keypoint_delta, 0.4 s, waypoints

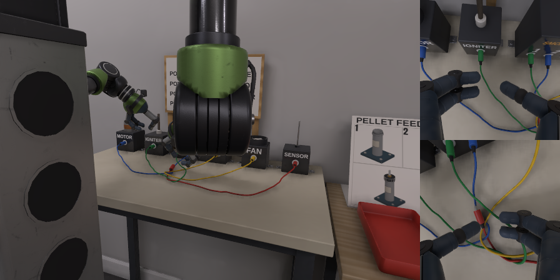R -95 262 834, -10 86 50, 88 31 -37, 24, tips 0 -21 129, 12 20 131, -12 20 131. L -237 186 969, 21 86 47, 93 -2 -38, 26, tips 0 22 130, 12 -21 131, -12 -21 130. Base. Camera 312, 0 22 97, 100 -2 0

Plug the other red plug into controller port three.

R456495553525543410524518420t500500501i500500501m500501500 L500500500t500500500i500500500m500501500 B500500500
